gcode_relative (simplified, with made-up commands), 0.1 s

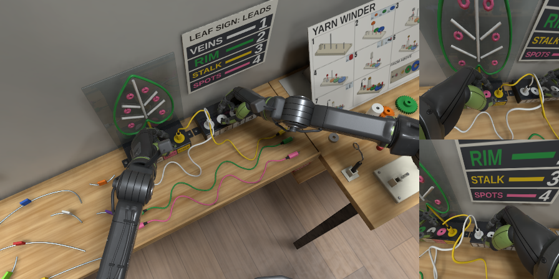R 655 -85 86, 17 62 -76, 98 -19 6, 8, tips 16 30 124, 16 63 126, 6 43 67, -10 42 60, -22 40 54. L 650 81 85, 15 -63 -76, -98 -20 -3, 8, tips 16 -31 124, 17 -63 126, 7 -44 68, -10 -42 60, -22 -40 54. Base. Camera 265 149 858, 40 -19 -90, -45 -89 -1

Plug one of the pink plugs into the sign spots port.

T1 G91 G1 X-7.8 Y-10.5 Z2.9 A-5.4 B0.7 C0.3 S9.1
T2 G91 G1 X-9.4 Y11.3 Z3.2 A5.7 B0.3 C-0.6 S8.9
T2 M100 (middle) 0.0 0.2 1.3
T2 M100 (ring) 0.0 0.0 0.9
T2 M100 (little) 0.0 0.0 1.1
